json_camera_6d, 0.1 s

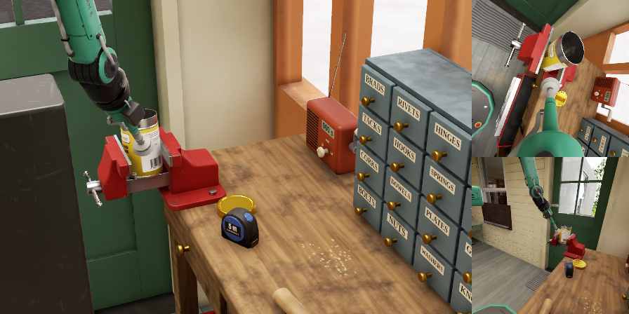R -180 -21 1475, 21 49 85, 57 -76 30, 40. Camera 1706, -2 -88 -47
{"arm": {"position": [-0.180, -0.021, 1.475], "rotation": [-0.795, -0.421, 0.436, 0.570, -0.764, 0.302], "gripper": 0.040}}

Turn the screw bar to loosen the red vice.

{"arm": {"position": [-0.232, -0.023, 1.476], "rotation": [-0.797, -0.458, 0.394, 0.577, -0.772, 0.268], "gripper": 0.040}}
